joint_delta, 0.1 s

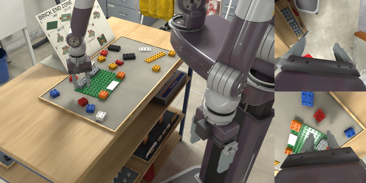R joints 29 54 28 78 0 19 75, 422 -389 72, 0 0 -100, 97 -24 0, 43. L joints 17 8 28 124 0 20 -17, 317 265 259, 0 0 -100, 0 100 0, 94. Torso joints 895. Base. Camera 713 592 832, -39 -68 -62, -87 49 1

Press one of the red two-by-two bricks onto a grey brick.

R462505504497514496355500 L500500500500501500499500 B500500500
